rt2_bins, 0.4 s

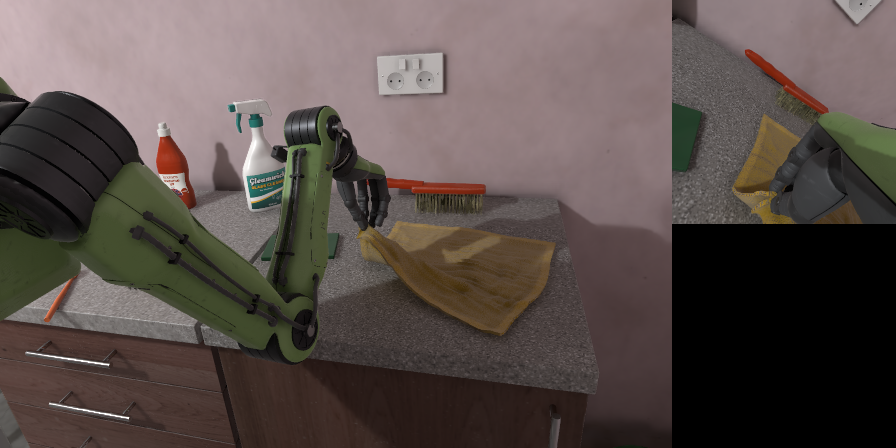R 545 -237 977, 1 -12 -99, 99 -15 3, 0, tips 13 36 125, 21 50 125, 4 50 127, -13 47 122. Camera -194 -576 1361, 79 43 -43, 43 -90 -9

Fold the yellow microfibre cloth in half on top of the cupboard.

0 189 132 130 137 131 130 255 128 128 128 128 128 128 128 128 128 128 128 128
